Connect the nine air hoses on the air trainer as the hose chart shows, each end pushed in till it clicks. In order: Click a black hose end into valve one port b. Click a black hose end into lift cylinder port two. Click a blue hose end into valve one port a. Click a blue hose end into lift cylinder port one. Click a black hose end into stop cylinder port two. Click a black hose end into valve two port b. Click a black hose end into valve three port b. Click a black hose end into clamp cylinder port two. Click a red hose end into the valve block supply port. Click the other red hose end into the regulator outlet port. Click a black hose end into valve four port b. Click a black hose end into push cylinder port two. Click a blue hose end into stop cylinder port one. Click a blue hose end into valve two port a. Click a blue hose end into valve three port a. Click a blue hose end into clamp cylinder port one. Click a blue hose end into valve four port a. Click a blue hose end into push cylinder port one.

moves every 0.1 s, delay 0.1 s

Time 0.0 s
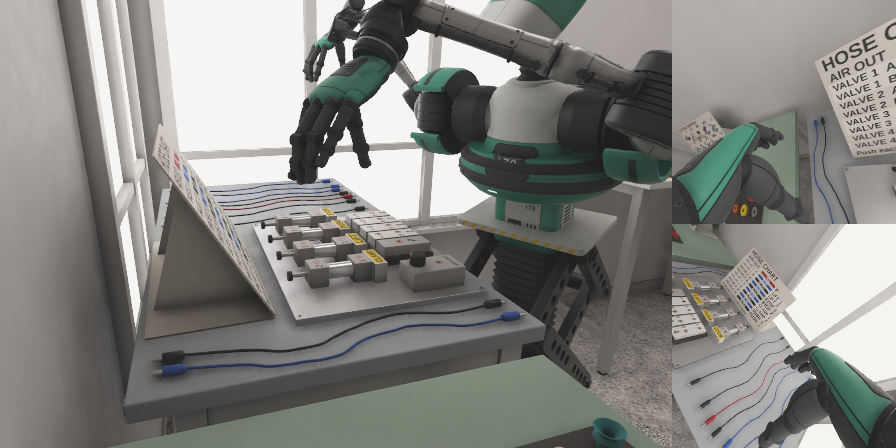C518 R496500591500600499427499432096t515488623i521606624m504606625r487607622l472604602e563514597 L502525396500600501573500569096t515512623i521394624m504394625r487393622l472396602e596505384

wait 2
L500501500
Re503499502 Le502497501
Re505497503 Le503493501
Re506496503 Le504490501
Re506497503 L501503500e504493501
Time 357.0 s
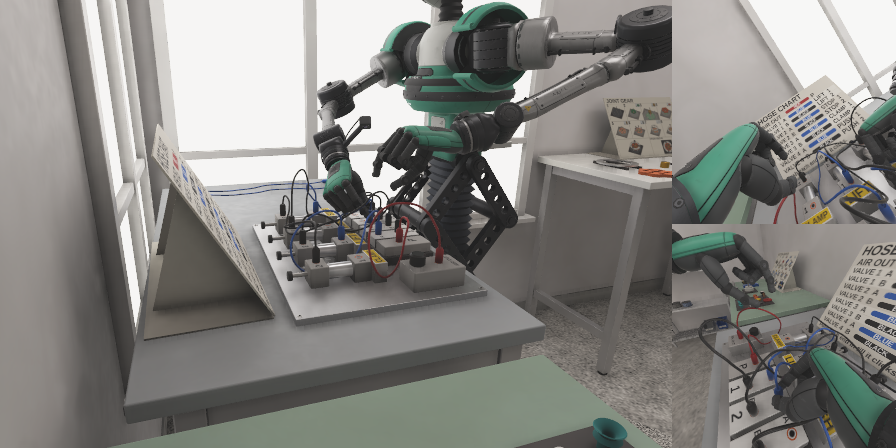C518 R517570486558578475463498407002t516534625i517556627m507545563r490542556l478541551e500516603 L524541452440580499578559519014t515474624i515432625m506456574r490460566l479461559e644482478

R501502500t502528489i504471486
Rt502530488i504469485
R500503500500500501500t503530487
R500504501
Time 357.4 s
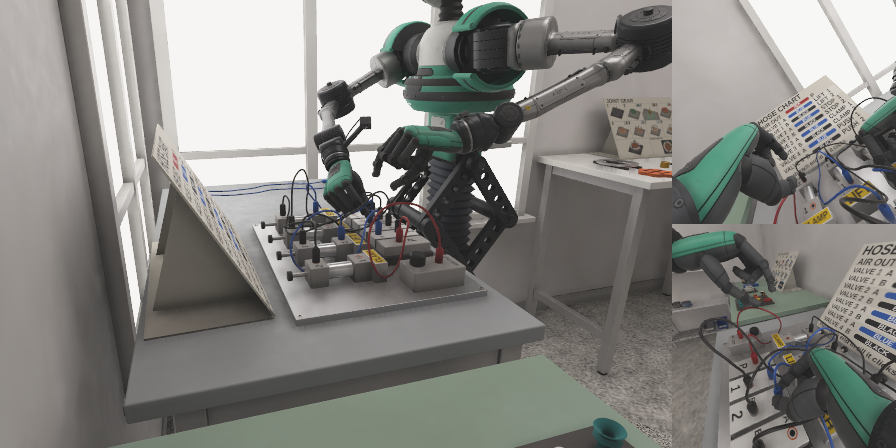C518 R517570486557578475462498407001t516534625i517556627m507545563r490542556l478541551e500516603 L524541452440580499578559519014t515474624i515432625m506456574r490460566l479461559e644482478

Ri505469485
R500505501
R500506501
R500507501
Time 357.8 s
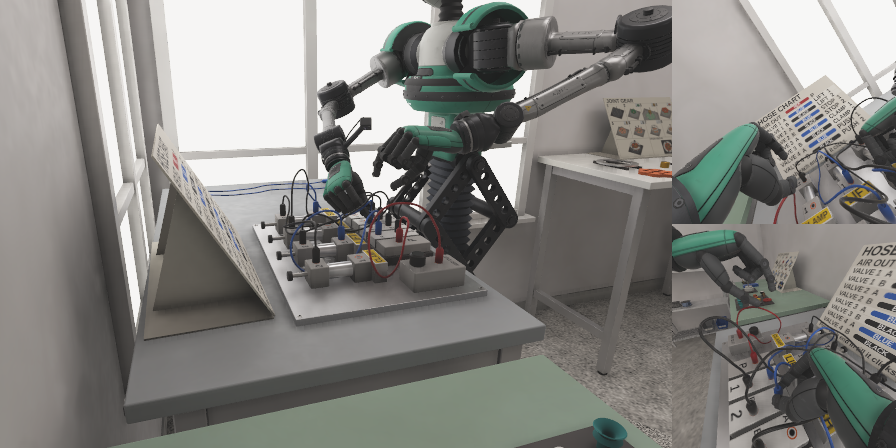C518 R517571487557578475462498407001t516535625i516557627m507545563r490542556l478541551e500516603 L524541452440580499578559519014t515474624i515432625m506456574r490460566l479461559e644482478

hold
hold
hold
R500504500t503531486i506466483
R501505499
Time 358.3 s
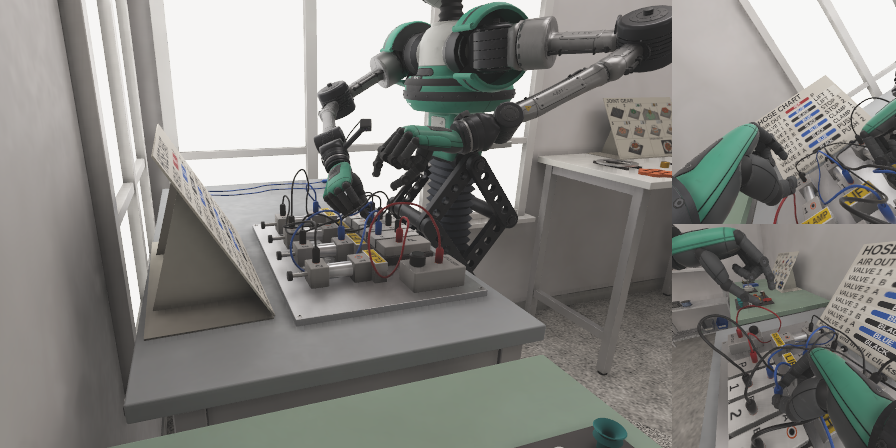C518 R517571487557578475462497407001t516535625i516557627m507545563r490542556l478541551e500517603 L524541452440580499578559519014t515474624i515432625m506456574r490460566l479461559e644482478

R500507500t502532486
R500509501t502532486
R500511502
R500513502t502532486
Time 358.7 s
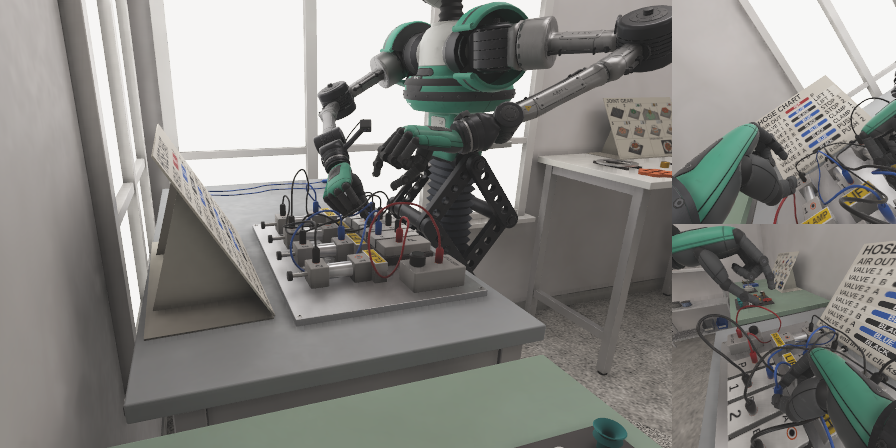C518 R517572486557578474462497407001t517535625i516557627m507545563r490542556l478541551e500517603 L524541452440580499578559519014t515474624i515432625m506456574r490460566l479461559e644482478

R500513503
R500514503
hold
R500512502
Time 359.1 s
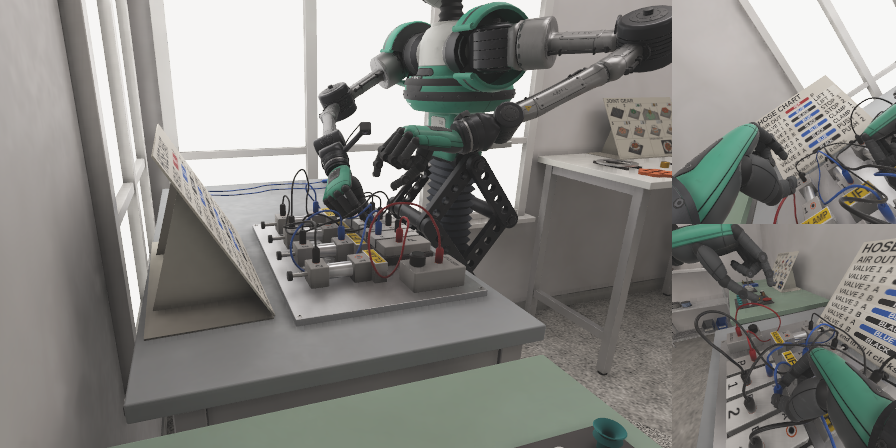C518 R516573487557578474462497407001t518535625i516557627m507545563r490542556l478541551e501518603 L524541452440580499578559519014t515474624i515432625m506456574r490460566l479461559e644482478

R500512502
hold
hold
R500507502
R500503501
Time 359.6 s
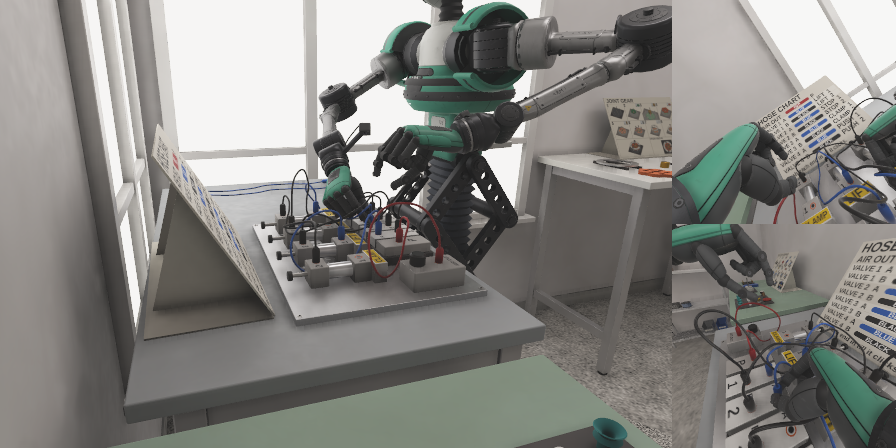C518 R516573487557578474462497407001t519535625i516557627m507545563r490542556l478541551e501518603 L524541452440580499578559519014t515474624i515432625m506456574r490460566l479461559e644482478

R500500500
R500497500
hold
Rt501529488i506468485
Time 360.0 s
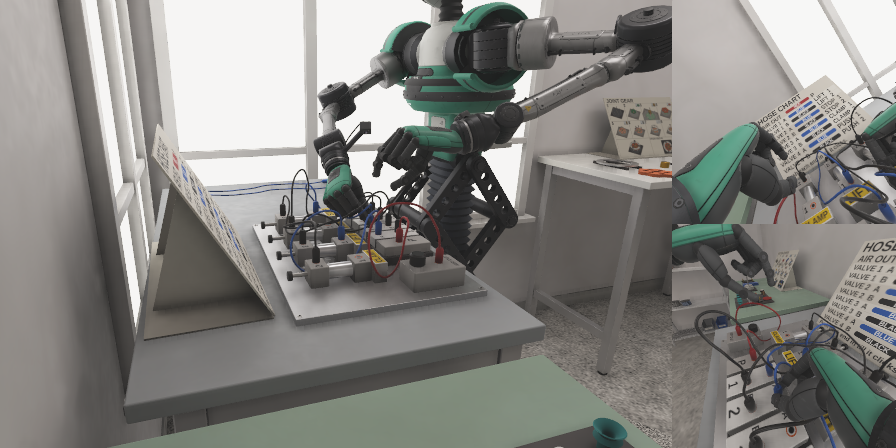C518 R516572487557578475463498407001t517535625i516557627m507545563r490542556l478541551e500517603 L524541452440580499578559519014t515474624i515432625m506456574r490460566l479461559e644482478

Rt502530487i507466484
Rt501528488i506469485
Ri506468485
Rt500521492i504477490m500500502r500500502l500500501
R500500501t499504498i501496497m500499505r500499503l501498505
Rt499493499i499509498m500500508r500498508
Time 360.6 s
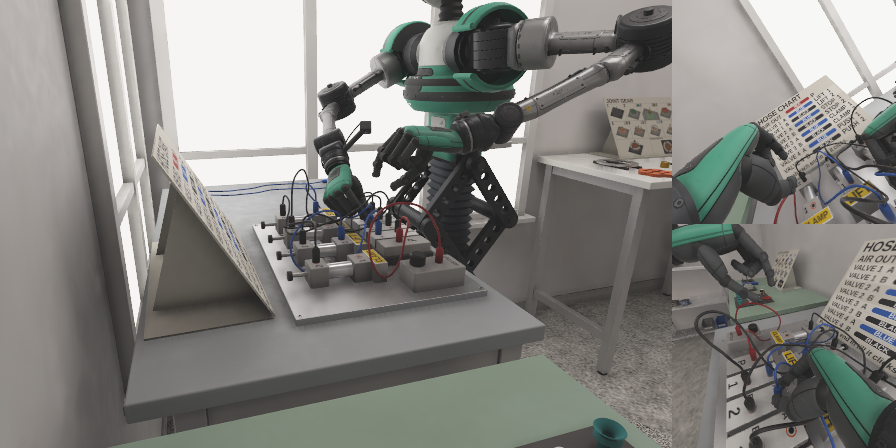C518 R516573487557578475462498407002t517534625i517558627m507545565r490542558l478541553e500517603 L524541452440580499578559519014t515474624i515432625m506456574r490460566l479461559e644482478

R499498501t498491499i498510498m500500506r500499505l501498506
R495493502t498491500i498510499m500500503
R491487505t499495500i499505500m500500502r500500502l500500503
R488477511t500499500m500500502r500500502
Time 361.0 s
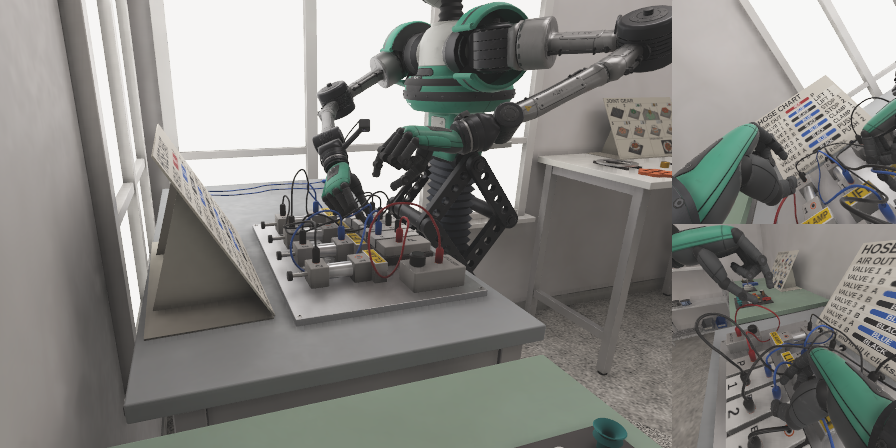C518 R515570488557578475462498407016t515525624i515568625m507545571r490541563l479539559e499516604 L524541452440580499578559519014t515474624i515432625m506456574r490460566l479461559e644482478

R487467517501500500500t500501500r500500502
R493461524504500501500m500500502r500500502
R503459530509501501500i500499500
R514462536514504501500
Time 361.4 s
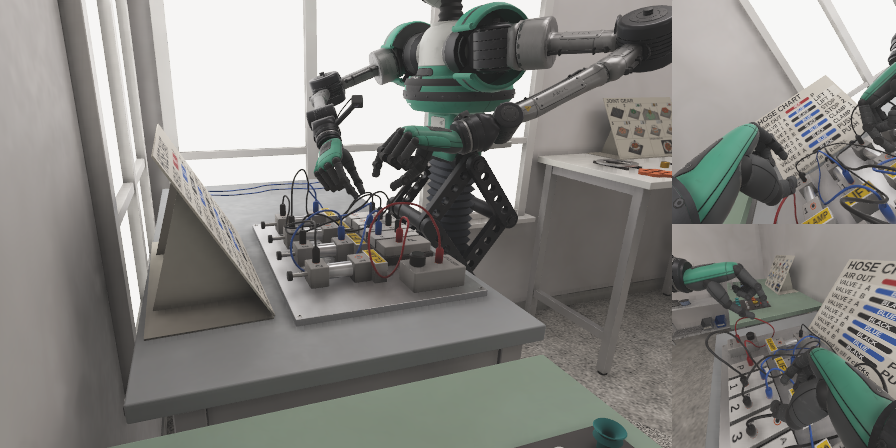C518 R512555497556580479461503408015t515526624i515568625m507544573r490541566l479539560e491505613 L524541452440580499578559519014t515474624i515432625m506456574r490460566l479461559e644482478

R521467539518507501500m499499501
R525474541521512499500
R525479541521517497500
R522485539520521494500
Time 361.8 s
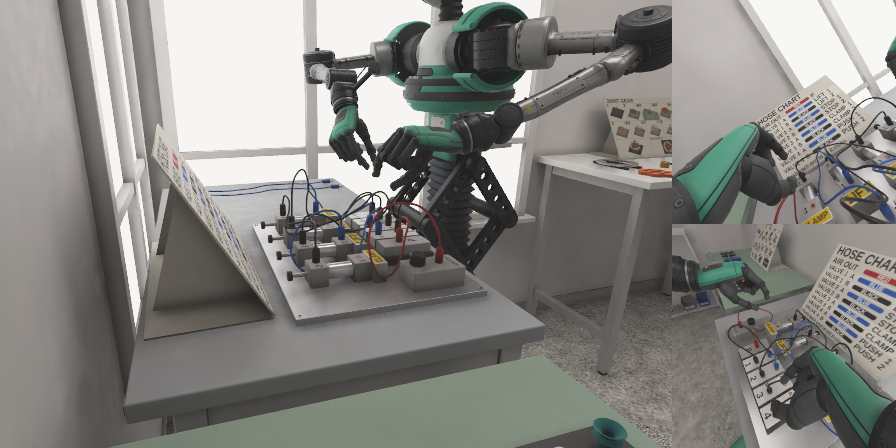C518 R521543514554584491446526420014t515526624i515567625m506544574r490541566l479539560e486489620 L524541452440580499578559519014t515474624i515432625m506456574r490460566l479461559e644482478

R518490536518523492500
R514493531515524489500
R511496527513524487500
R507498524512524486500
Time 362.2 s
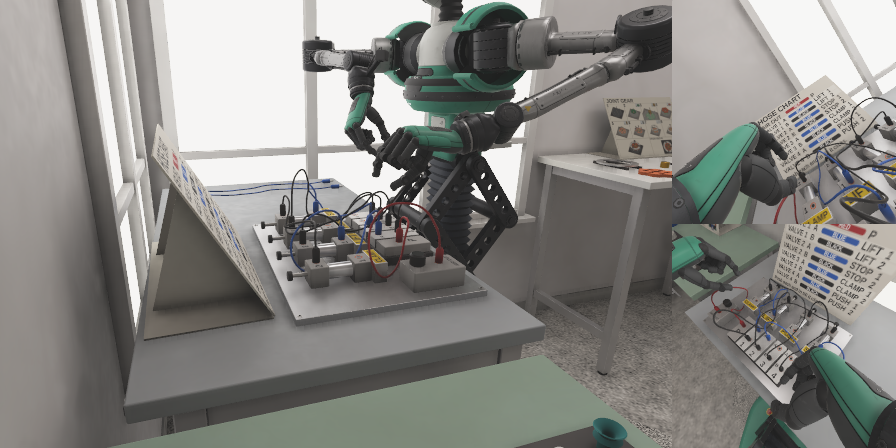C518 R528539527562577488429549449014t515526624i515567625m506543574r490541566l479539560e485484625 L524541452440580499578559519014t515474624i515432625m506456574r490460566l479461559e644482478

R504500521511524485500
R501502519510524483500
R500503517509524482500e500505515
R498503514509523482500
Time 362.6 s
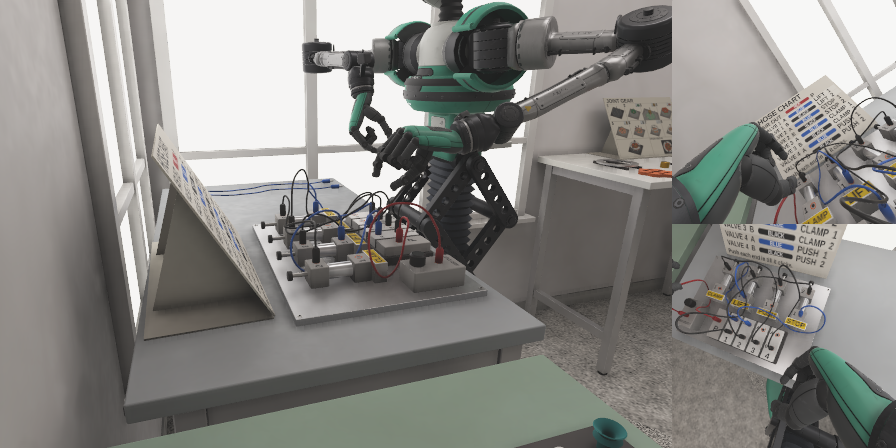C518 R529539534572564474431571483014t515526624i515567625m506543574r490541566l479539560e484486632 L524541452440580499578559519014t515474624i515432625m506456574r490460566l479461559e644482478

R496504511508522482500
R495505509507521482500
R496504507506519483500
R497502504505514487500
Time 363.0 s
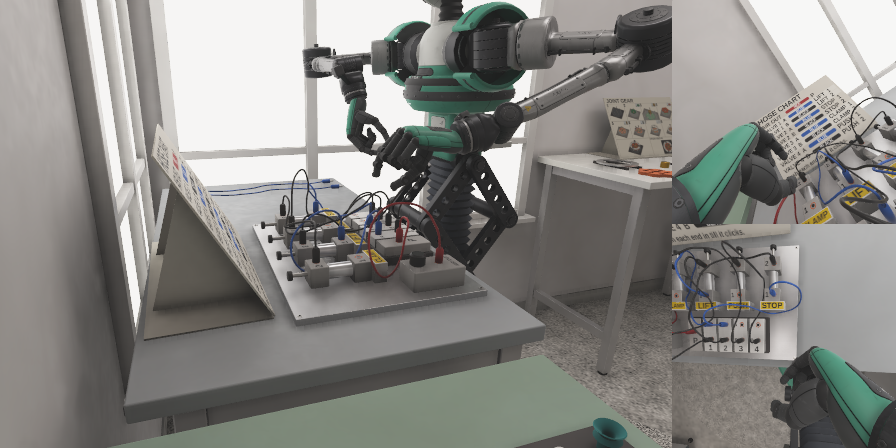C518 R527540538576549457450586510014t515526624i515567625m506543574r490541566l479539560e484490638 L524541452440580499578559519014t515474624i515432625m506456574r490460566l479461559e644482478

R498501502503509491500
R499500500501504495500
R500500500
R500500500500500500500
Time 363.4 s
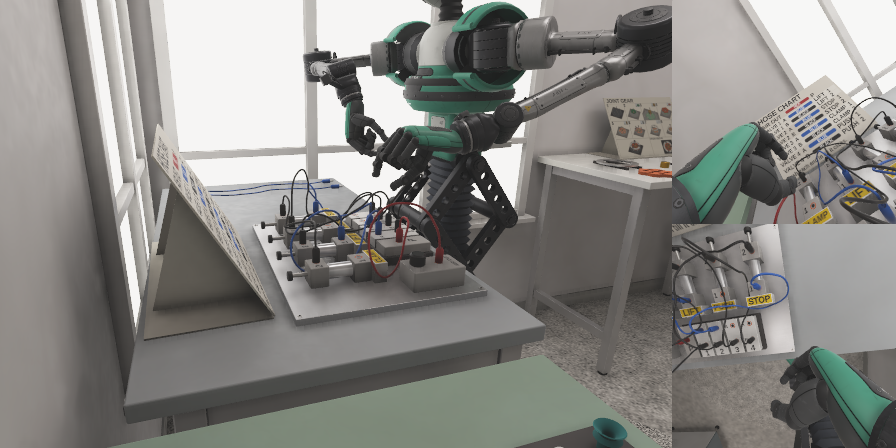C518 R527540538576543452459590516014t515526624i515567625m506543574r490541566l479539560e485492640 L524541452440580499578559519014t515474624i515432625m506456574r490460566l479461559e644482478

hold
R500500501501500501500
R500499504505501503500
R499499510510501506500
R496500523516501509500
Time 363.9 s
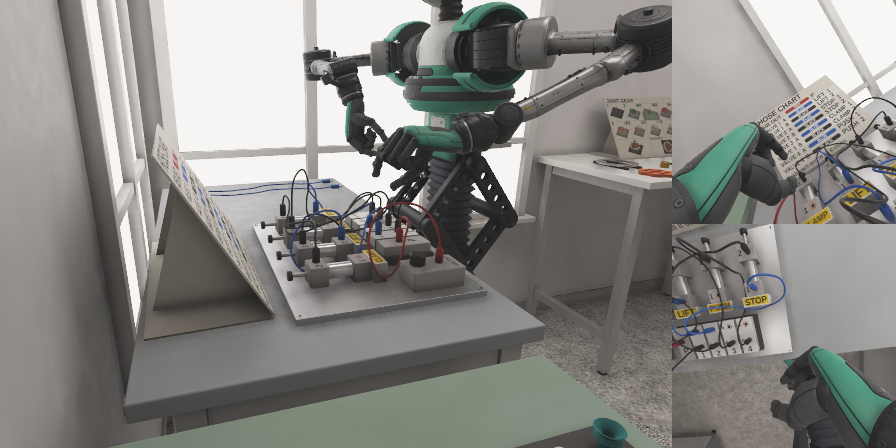C518 R527540540574550454456587523014t515526624i515567625m506543574r490541566l479539560e484489639 L524541452440580499578559519014t515474624i515432625m506456574r490460566l479461559e644482478

R494501536521502512500
R491503546524504514500
R489505551525504514500
R487507552525505514500e502476501
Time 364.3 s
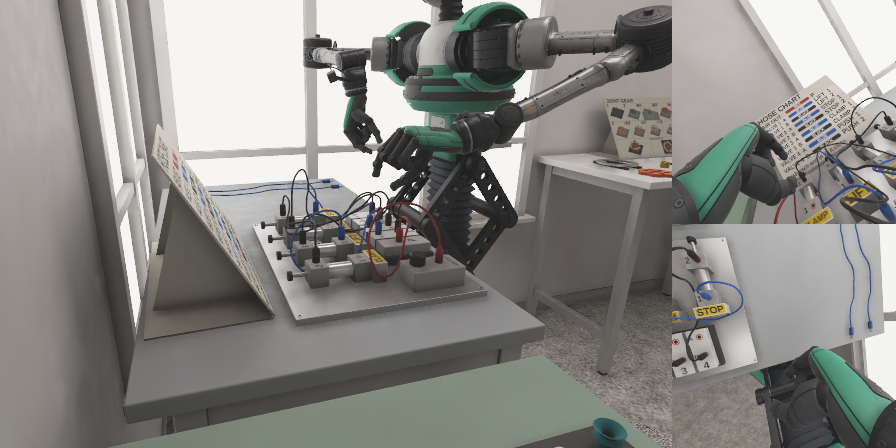C518 R523543558561574471443566549014t515526624i515567625m506543574r490541566l479539560e484480639 L524541452440580499578559519014t515474624i515432625m506456574r490460566l479461559e644482478

R486508552525506513500
R486510552525507512500
R486512552525507511500
R484513551524508510500e500494502
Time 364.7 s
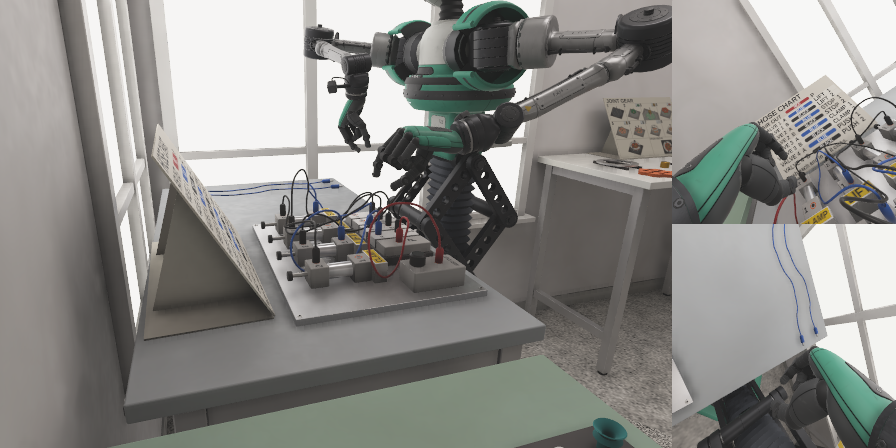C518 R516547580545589494440534573014t515526624i515567625m506543574r490541566l479539560e485474641 L524541452440580499578559519014t515474624i515432625m506456574r490460566l479461559e644482478

R483515550523509509500e502487500
R482516550521511507500e502491504
R481517549520512505500e501499509
R479521549519513500500e501507515
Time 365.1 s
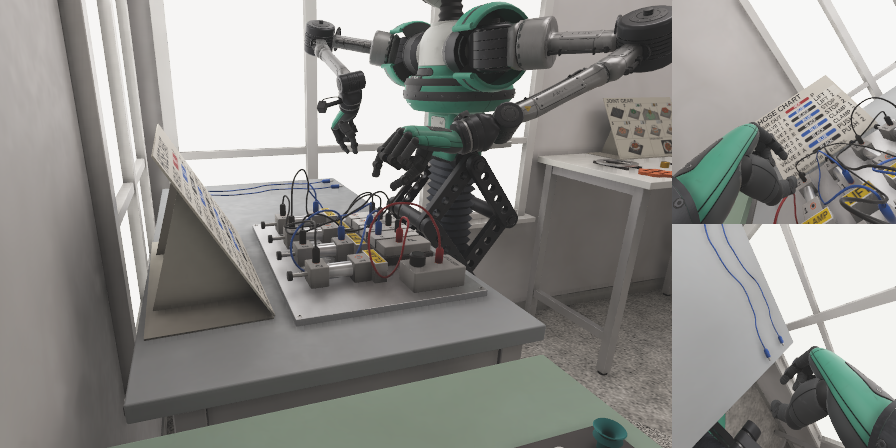C518 R509553601536592515451505587014t515526624i515567625m506543574r490541566l479539560e486471644 L524541452440580499578559519014t515474624i515432625m506456574r490460566l479461559e644482478

R478525548517514496500
R476529544514514488500
R476531538510514482500
R480532528505511477500
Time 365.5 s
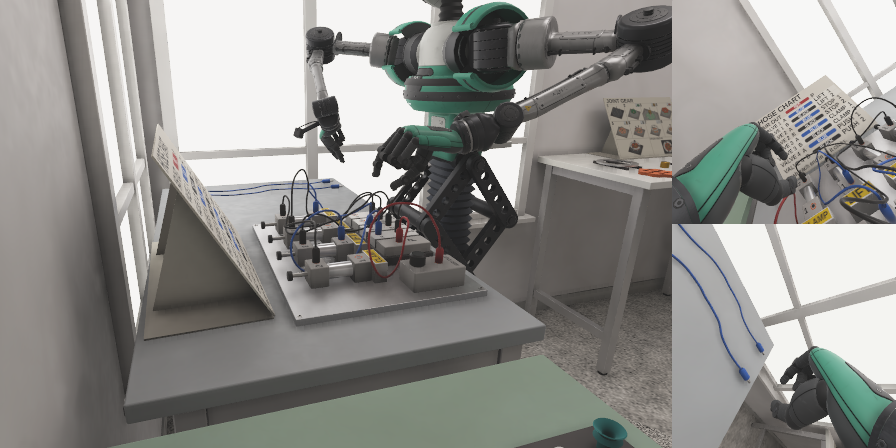C518 R500565620554581524469493595014t515526624i515567625m506543574r490541566l479539560e486478651 L524541452440580499578559519014t515474624i515432625m506456574r490460566l479461559e644482478

R486530517501508476500
R492524508500504484500
R496517502500501493500
R499509500
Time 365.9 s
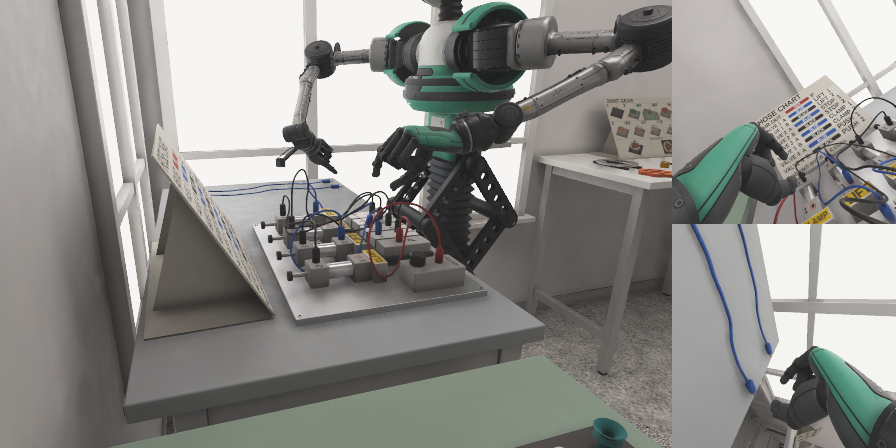C518 R496574624574564520475499597014t515526624i515567625m506543574r490541566l479539560e486487650 L524541452440580499578559519014t515474624i515432625m506456574r490460566l479461559e644482478

R500504500
hold
hold
R500500500
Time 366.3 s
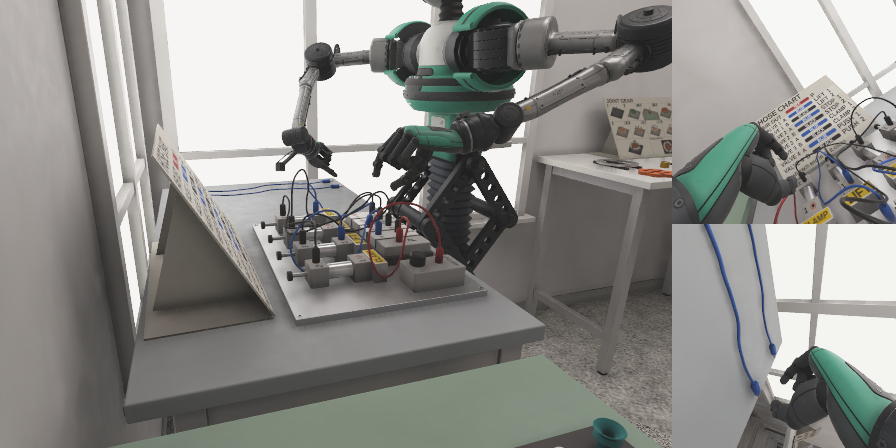C518 R496575624574565520475499597014t515526624i515567625m506543574r490541566l479539560e486488649 L524541452440580499578559519014t515474624i515432625m506456574r490460566l479461559e644482478

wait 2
R501505500500501500500
R501510500
R502516499500501499500
R502519499500501500500
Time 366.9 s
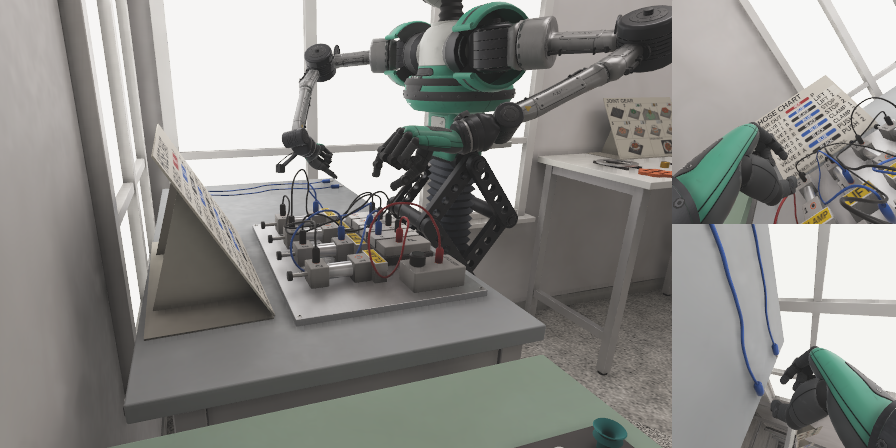C518 R496578624574564519476499597014t515526624i515567625m506543574r490541566l479539560e486491648 L524541452440580499578559519014t515474624i515432625m506456574r490460566l479461559e644482478

R501519499
R500515500499501500500
R500512500
R501509500
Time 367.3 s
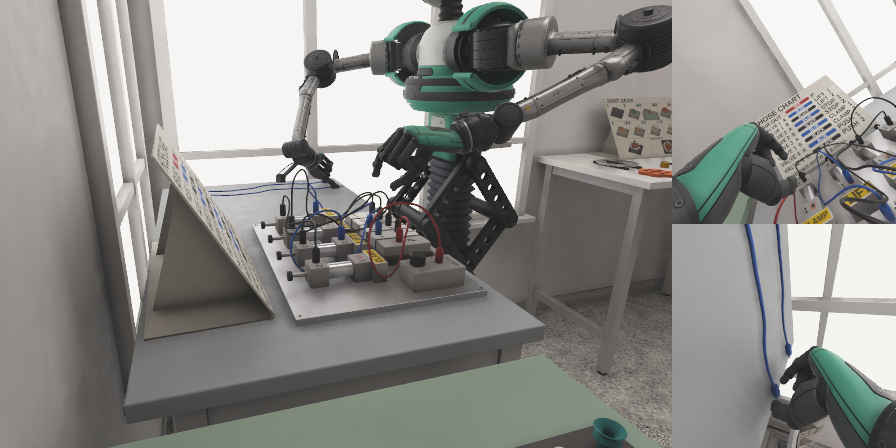C518 R497585624575564518477499597014t515526624i515567625m506543574r490541566l479539560e486495646 L524541452440580499578559519014t515474624i515432625m506456574r490460566l479461559e644482478

R501505500
R501504500500500501500t502503500i501498500
Rt502508499i501492499m500500498r500500498l500500498
Rt502513497i502487497m500500497r500500497
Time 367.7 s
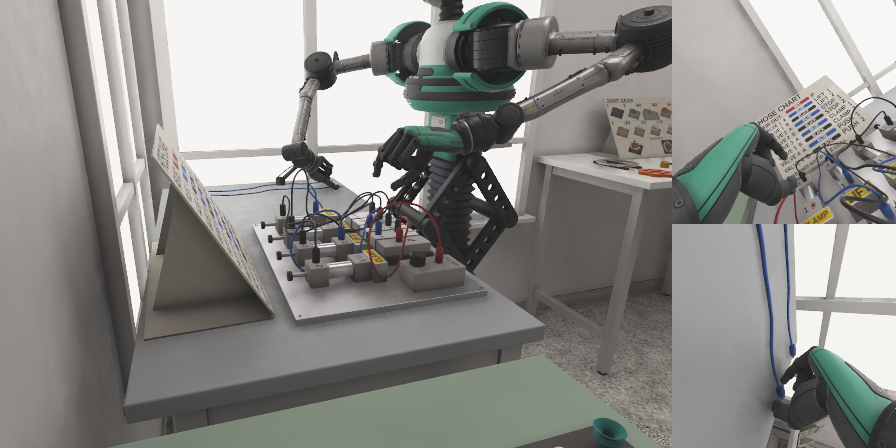C518 R497586624574564519477499597013t513527624i515568625m506543574r490541566l479539560e486495645 L524541452440580499578559519014t515474624i515432625m506456574r490460566l479461559e644482478

Rl501500497
R501505500t502508498i502487497m500500497r500500497
R501506499m500500497r500500497l501501497
Rm500500497
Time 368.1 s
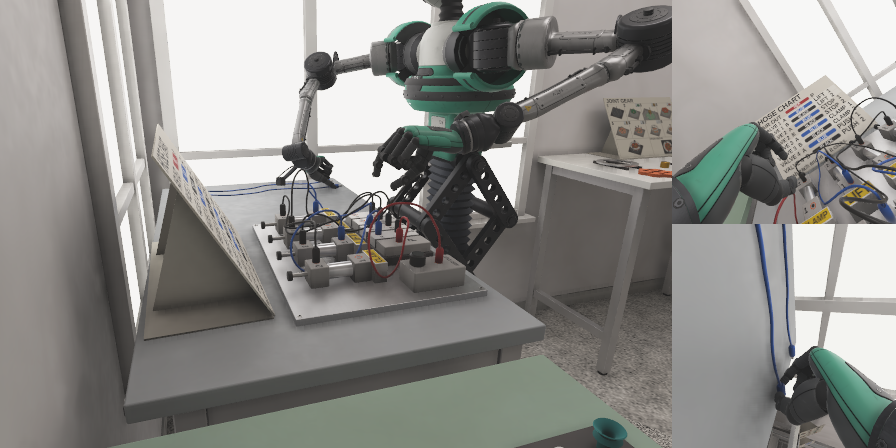C518 R497586624574564519477498597001t515538622i515565625m506544570r490541562l479539556e486495645 L524541452440580499578559519014t515474624i515432625m506456574r490460566l479461559e644482478

Rt501503499i502488497m500500497r500500497l500500498
Rt501503499i502487497m500500497l500500498
Rm500500497r500501497l500500498
Rm500500497r500501497l500501498
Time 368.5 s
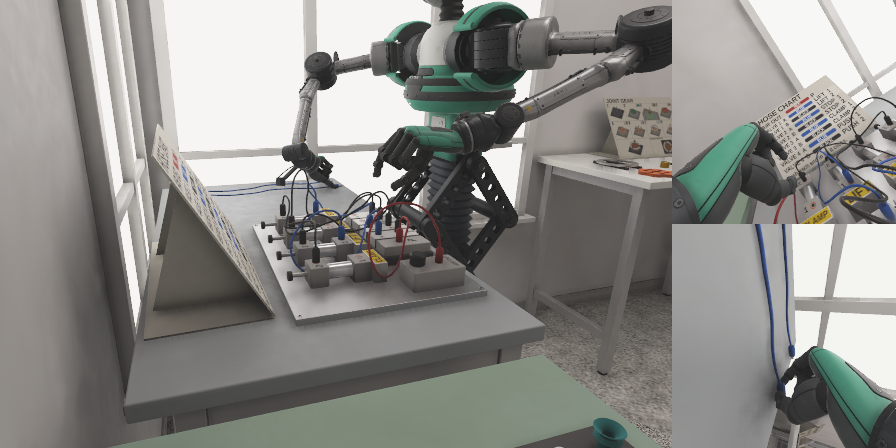C518 R497586624574564519477497597000t515539622i515565625m506544566r490540559l479540554e486496645 L524541452440580499578559519014t515474624i515432625m506456574r490460566l479461559e644482478

Rt501503499l500501498
Ri502487496m500501498r500501498
Rl500501499
Rr500501499
Rr500501499
R501505498t501506499i502484496
R499499497t502507498i503483495
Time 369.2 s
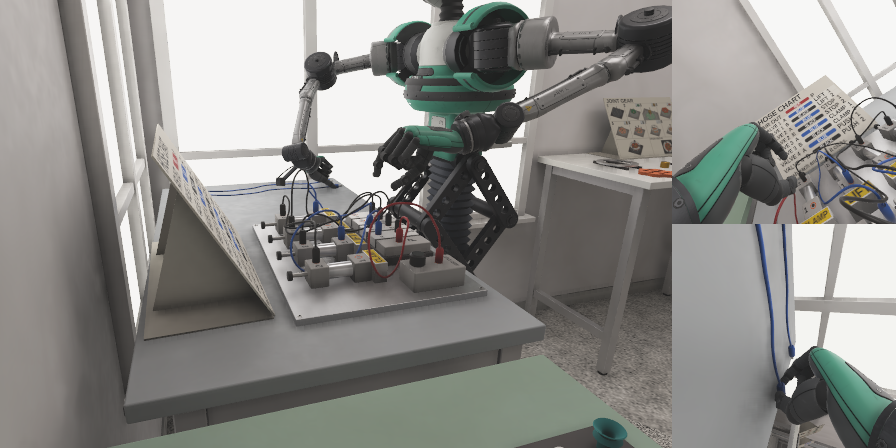C518 R497586624574564520477497597000t515539622i515565625m506545563r490543556l478542551e486496645 L524541452440580499578559519014t515474624i515432625m506456574r490460566l479461559e644482478

R496490495497499500500
R495476490495493502500t502510496i503484495e498479503
R496465484492486505500t500508498i501491498
R501463476490480506500t499504499i500496499
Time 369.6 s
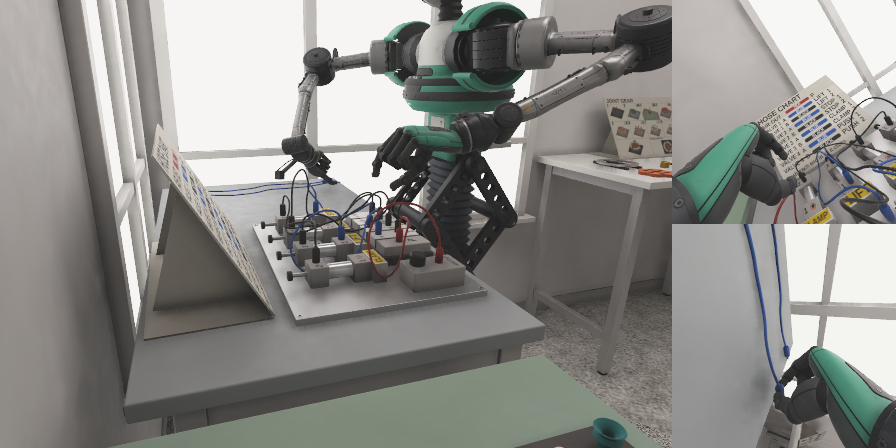C518 R495578620570568522467503594001t516537623i516561625m506545563r490543556l478542551e485488646 L524541452440580499578559519014t515474624i515432625m506456574r490460566l479461559e644482478

R505466470488476506500r499500500
R507470464487474506500t500506498i501494498
R508474461486473505500t501508498i501492498
R510477458486473503500t501509497i502490497
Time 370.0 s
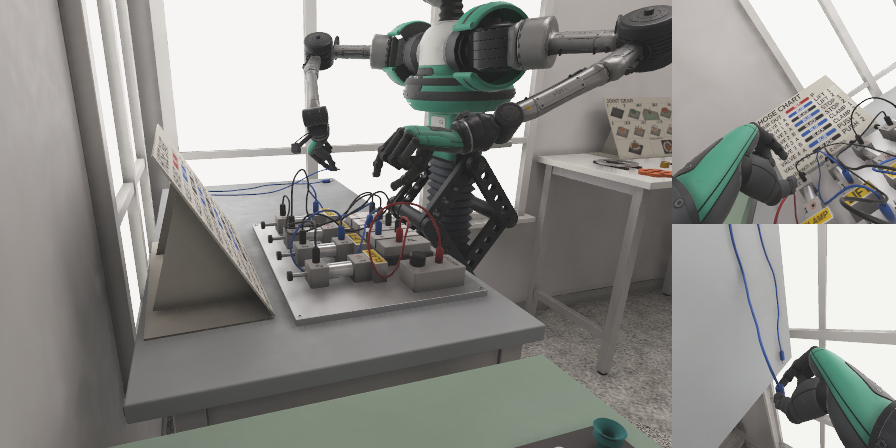C518 R497566606554578531435515575001t515537623i515562625m506545563r490543556l478542551e485478643 L524541452440580499578559519014t515474624i515432625m506456574r490460566l479461559e644482478

R511480455486474502500t501507498i501492498r500501500
R512482453485474501500t500503499i501495499
R512483451485474500500t500504498i500494498e502486479
R512484449485474499500i501494498
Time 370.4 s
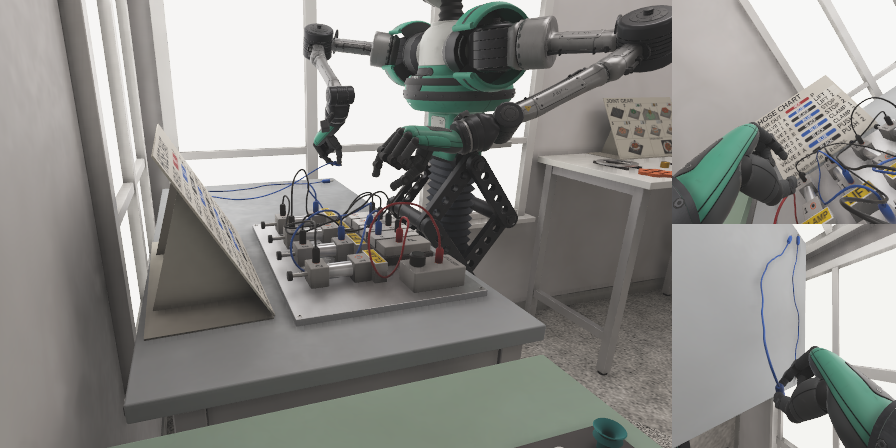C518 R501558587540586532412526541001t515537623i515562625m506545563r490543556l478542551e485472635 L524541452440580499578559519014t515474624i515432625m506456574r490460566l479461559e644482478

R511485448484475498500t500507498i501492498
R511487448483476497500t500509497i501491497
R510489448483476496500t501510497i502490497
R510491448482477495500t501511496i502488496
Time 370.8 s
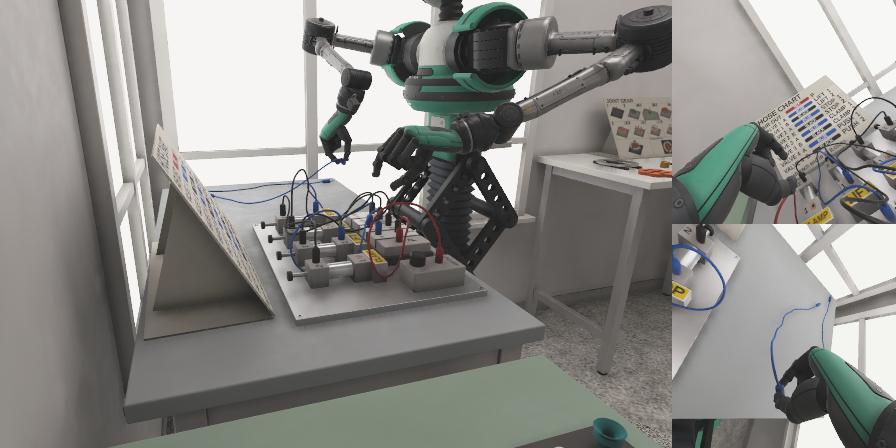C518 R505553565533591525406534500000t515538623i515562625m506545563r490543556l478542551e486470628 L524541452440580499578559519014t515474624i515432625m506456574r490460566l479461559e644482478

R510492447481478495500t501513495i502486496
R509494447481479495500
R508495447480480494500t501513495
R507497447479481493500t501513495i502485495
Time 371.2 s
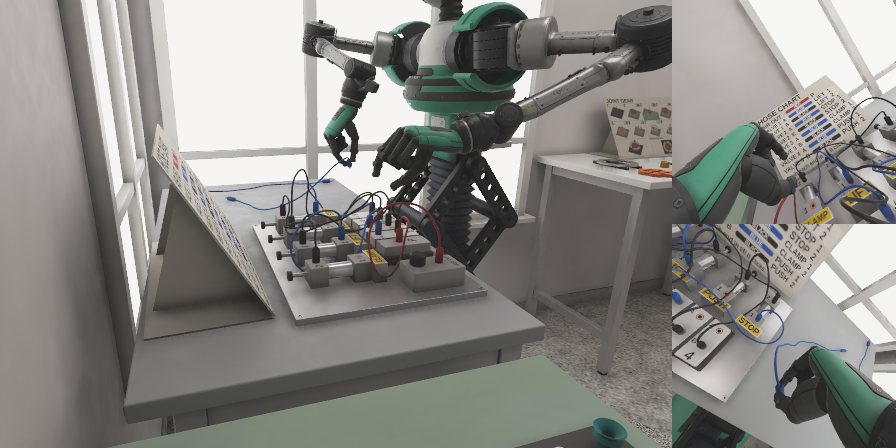C518 R509550542534593511414535462000t516538622i515562625m506545563r490543556l478542551e485474624 L524541452440580499578559519014t515474624i515432625m506456574r490460566l479461559e644482478

R506499447478482493500
R505502447476483493500
R505504448475484493500
R504508450474485493500
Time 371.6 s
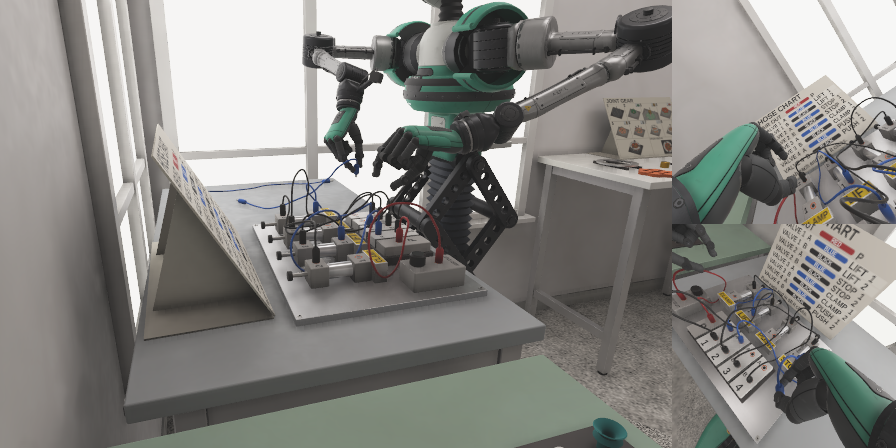C518 R512551519543590491431526432000t516538622i515562625m506545563r490543556l478542551e485484621 L524541452440580499578559519014t515474624i515432625m506456574r490460566l479461559e644482478

R503511452473486493500
R501518458473489494500t501512496i503483494
R499523465476492495500
R498525478485496497500
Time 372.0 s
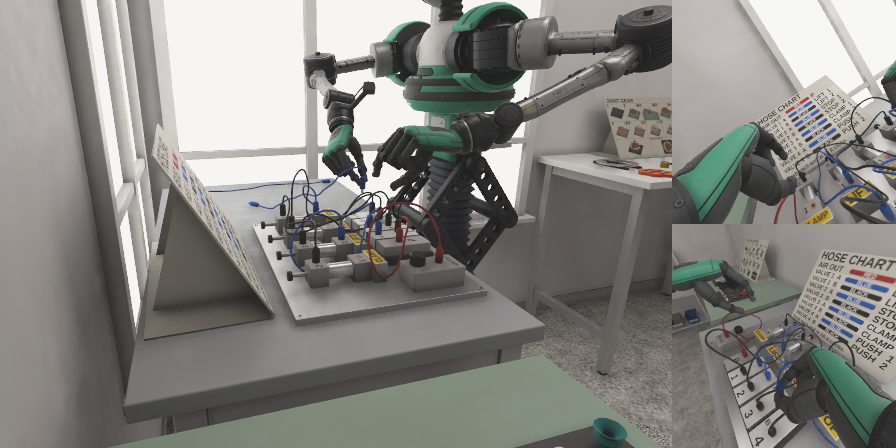C518 R514557500553579470447504415000t516538623i515561625m506545563r490543556l478542551e488499617 L524541452440580499578559519014t515474624i515432625m506456574r490460566l479461559e644482478

R497523489
R497520497
R498514501t501508498i502488497
R499508502t500503499i501493498
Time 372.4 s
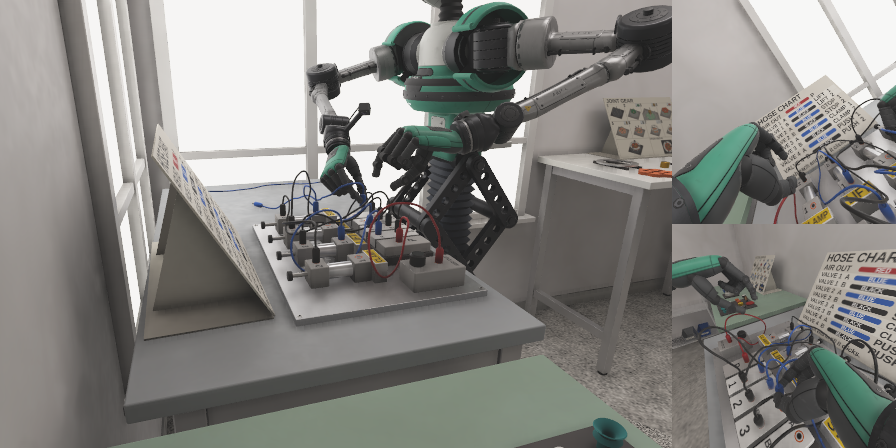C518 R513564497554577466448500415000t516537623i516561625m506545563r490543556l478542551e490504615 L524541452440580499578559519014t515474624i515432625m506456574r490460566l479461559e644482478

R498504501t500504499
Rt500505499i501492498
R500501500
hold
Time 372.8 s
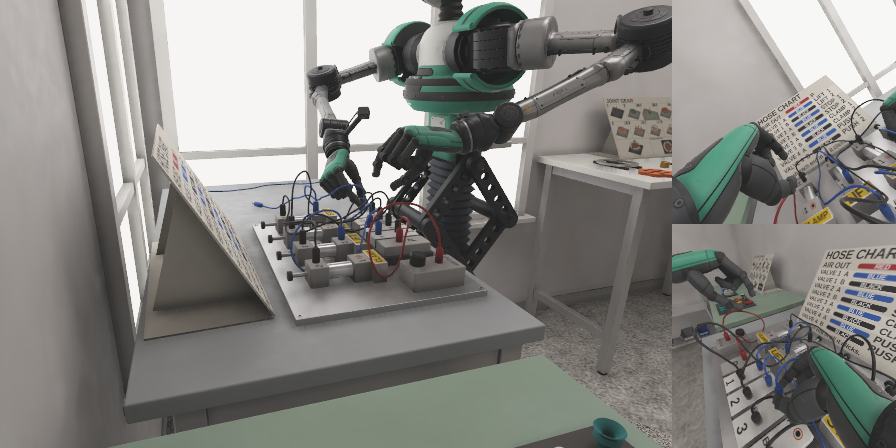C518 R513565498554577466447500415001t516535624i516560626m506545563r490543556l478542551e490505615 L524541452440580499578559519014t515474624i515432625m506456574r490460566l479461559e644482478

hold
Rt500507498m500500501r500500501
hold
hold
